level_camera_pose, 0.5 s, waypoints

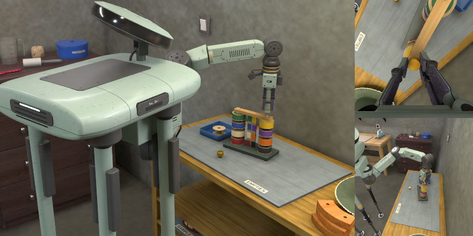R 357 647 1733, 0 100 0, 24 0 97, 25. Base. Camera 866, 0 37 93, 100 0 0
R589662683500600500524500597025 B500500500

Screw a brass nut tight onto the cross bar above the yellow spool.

R589663683500600500527500596020
